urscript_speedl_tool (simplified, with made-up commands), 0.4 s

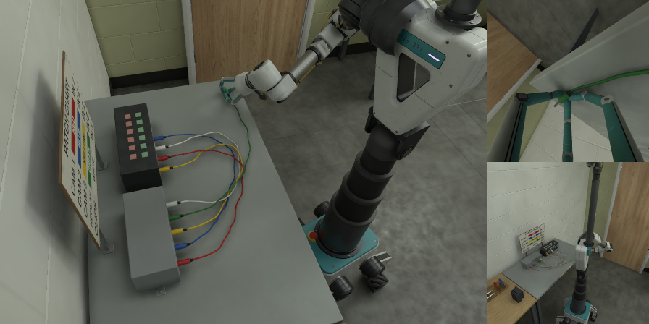R -31 908 1105, -46 71 54, -76 0 -65, 8, tips 0 -16 199, 4 5 196, -8 4 198. Base. Camera 920, 3 77 64, 100 -4 0

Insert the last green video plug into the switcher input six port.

speedl(in_tool([-0.017, -0.002, -0.017, 0.00, 0.00, 0.00]), a=5)
rq_move(255)
set_thumb([0.000, 0.000, 0.000])
set_index([0.000, 0.000, 0.000])
set_middle([0.000, 0.000, 0.000])
set_base([0.000, 0.000, 0.000])
